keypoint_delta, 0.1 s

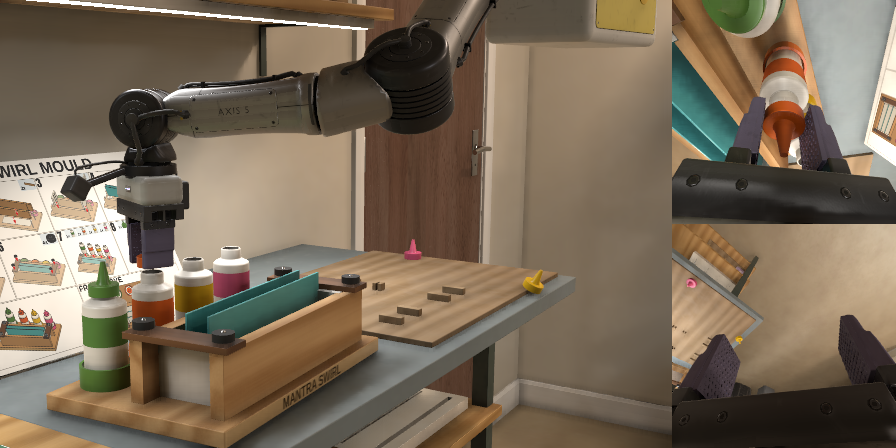R 505 -148 2070, 0 100 0, 92 0 39, 94. L -234 224 1113, 0 100 0, -55 0 84, 35. Base. Camera 388, 0 16 99, 100 0 0

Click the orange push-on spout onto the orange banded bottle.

R500500500 L500502500505500493495500508
